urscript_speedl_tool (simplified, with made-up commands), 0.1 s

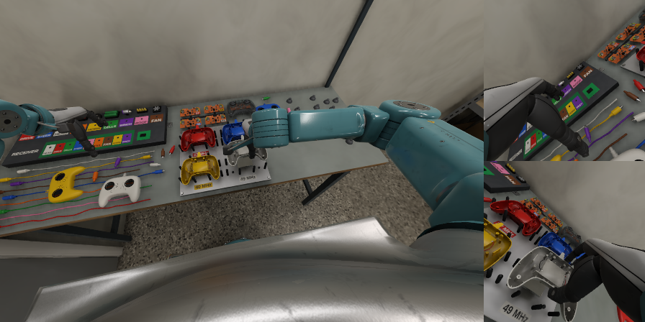R 25 429 306, 1 100 -1, -14 1 99, 38, tips 15 12 124, 16 86 126, 6 44 63. L -439 389 311, 0 100 0, 19 0 -98, 96, tips 15 12 123, 21 -106 124, 4 -106 125. Base. Camera 530, 0 86 51, 100 0 0

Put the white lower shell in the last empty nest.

right: speedl(in_tool([0.009, -0.004, 0.020, 0.00, 0.00, 0.00]), a=5)
right: rq_move(193)
right: set_thumb([0.000, 0.000, 0.000])
right: set_index([0.000, 0.000, 0.000])
right: set_middle([0.000, 0.000, 0.000])
left: speedl(in_tool([0.000, 0.000, 0.000, 0.00, 0.00, 0.00]), a=5)
left: rq_move(0)
left: set_thumb([0.000, 0.000, 0.000])
left: set_index([0.000, 0.000, 0.000])
left: set_middle([0.000, 0.000, 0.000])
set_base([0.000, 0.000, 0.00])
